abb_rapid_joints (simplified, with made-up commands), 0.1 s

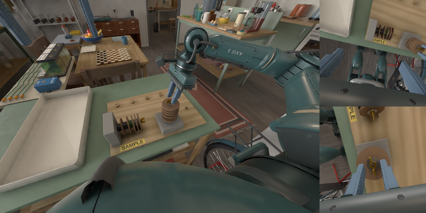R joints 88 61 -77 118 -77 88 -32, 395 -198 184, 0 26 -96, 100 0 0, 30. L joints 144 15 -112 77 -39 99 -125, 412 59 424, 0 0 -100, 0 -100 0, 110. Torso joints 354. Base. Head -22 46. Camera 104 -30 482, 64 -25 -73, -37 -93 0
T_ROB_R: MoveAbsJ [88.2,60.7,-76.9,117.7,-77.4,87.5,-31.9], v10, fine, tool0;
T_ROB_R: g_MoveTo 30.1;
T_ROB_L: MoveAbsJ [144.2,15.4,-112.3,77.2,-39.1,98.7,-124.8], v10, fine, tool0;
T_ROB_L: g_MoveTo 110.0;
Set_torso [354.2];
Set_base [0.0,0.0,0.0];
Set_head [-21.6,46.5];

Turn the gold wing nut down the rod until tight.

T_ROB_R: MoveAbsJ [91.1,55.0,-79.4,117.5,-81.8,94.7,-26.5], v300, fine, tool0;
Set_head [-21.6,46.4];
